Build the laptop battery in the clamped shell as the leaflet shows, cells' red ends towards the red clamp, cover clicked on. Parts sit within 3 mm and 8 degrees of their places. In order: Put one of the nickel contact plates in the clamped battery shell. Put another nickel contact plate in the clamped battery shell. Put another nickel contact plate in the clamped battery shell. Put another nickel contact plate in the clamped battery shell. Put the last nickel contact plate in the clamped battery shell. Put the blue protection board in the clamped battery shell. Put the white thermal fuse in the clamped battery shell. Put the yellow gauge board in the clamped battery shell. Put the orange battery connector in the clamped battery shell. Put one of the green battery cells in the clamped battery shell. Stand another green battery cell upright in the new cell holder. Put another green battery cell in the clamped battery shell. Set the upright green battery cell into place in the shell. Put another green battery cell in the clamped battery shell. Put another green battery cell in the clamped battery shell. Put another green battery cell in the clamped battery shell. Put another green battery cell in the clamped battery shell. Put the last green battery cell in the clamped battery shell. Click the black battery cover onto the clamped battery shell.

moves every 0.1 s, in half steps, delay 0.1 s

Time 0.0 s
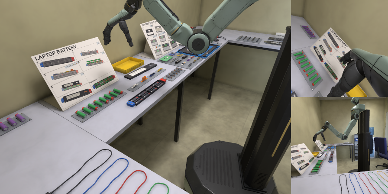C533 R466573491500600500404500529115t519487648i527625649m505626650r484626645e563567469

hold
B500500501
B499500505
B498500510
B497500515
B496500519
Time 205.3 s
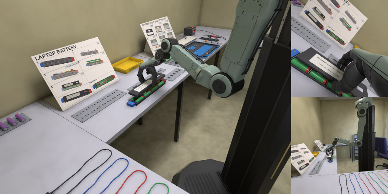C533 R504632491500600500420500560053t520520649i530591650m508591650r487552567e579591410

R500510476
R499508490
R500506497
hold
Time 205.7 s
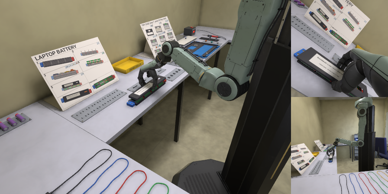C533 R504634487500600500420501559053t520520649i530591650m508591650r487552567e582591405

hold
hold
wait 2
R497508500501500502500
R496516501501502502500
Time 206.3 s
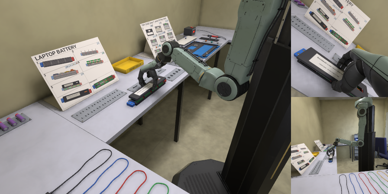C533 R504634487500600499419501559053t520520649i530591650m508591650r487552567e582591405

R496516501
R498512501
R500510500
R500506500
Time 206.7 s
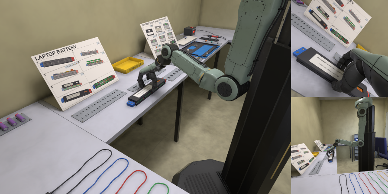C533 R503638487500600500420500560053t520520649i530591650m508591650r487552567e582591405

R500504500
R500504500
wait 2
R500506500t503530493i499485497m500486496
R500510500t503533493i499484497m500485496
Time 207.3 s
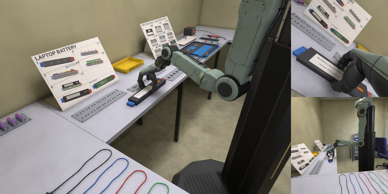C533 R503639487500600500420500560053t520519649i530591650m508591650r487552567e582591405

R500514500
R500518500500500500500
hold
R500520497
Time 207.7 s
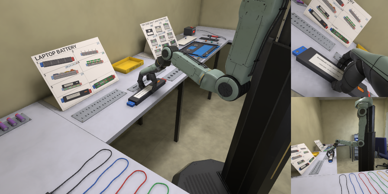C533 R503639487499600500420499560052t520519649i531590650m508590649r487552567e582591405

hold
hold
R500512500
R500506500
R500500500
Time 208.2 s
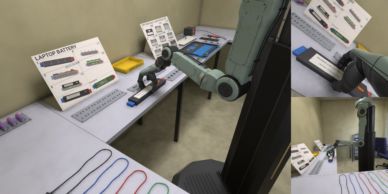C533 R503639487499600500420499560052t520519649i531590650m508590649r487552567e582591405

R500496500
R500494500
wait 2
R499498498t502525495i499488498m500488497
R499500498t500509499i500496499m500496499
R500500500t500499500i500501500m500501500
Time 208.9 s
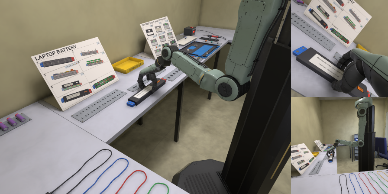C533 R503639487500600500420500560052t520519649i531590650m508591650r487552567e582591405

R500498500
R500488500i500501500m500501500
R500474500t500500499i500501500
R502460499t500498500i500503500m500503500
R505452496t500494500i500506500m500506500r500498504
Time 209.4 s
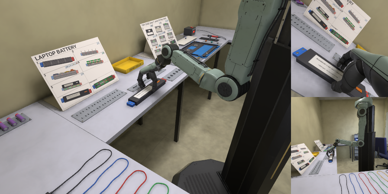C533 R503636487499600500420499560056t520518649i531592650m508593650r487552567e582591405

R508448493i500506500m500506500r500498506
R511448491m500504500r500499506
R518452487t500499500r500499507
R521456484r500499506
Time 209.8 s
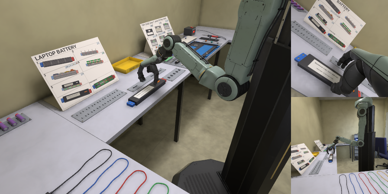C533 R504626486499600500420499560067t520513649i531598650m508599650r487550572e582591405

R519464486r500498505
R515474490
R506488495
R502498499
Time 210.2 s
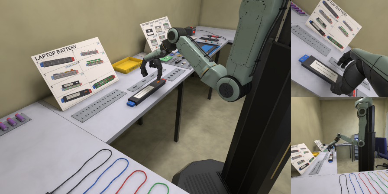C533 R509616483499600501420499560068t519512649i531599650m508599650r487548579e583591404

hold
hold
hold
hold
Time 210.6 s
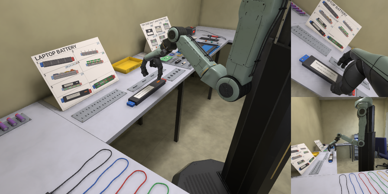C533 R509616483499600500420499560068t519512649i531599650m508599650r487548579e583591404

hold
hold
hold
hold
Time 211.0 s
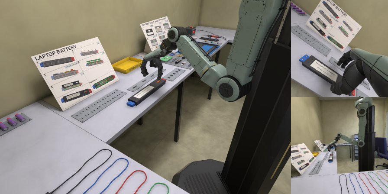C533 R509616483499600500420499560068t519512649i531599650m508599650r487548579e583591404

hold
hold
hold
hold
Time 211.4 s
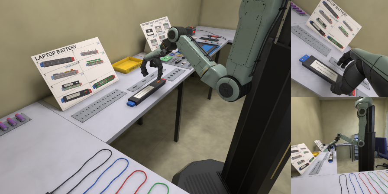C533 R509616483499600500420499560068t519512649i531599650m508599650r487548579e583591404

done
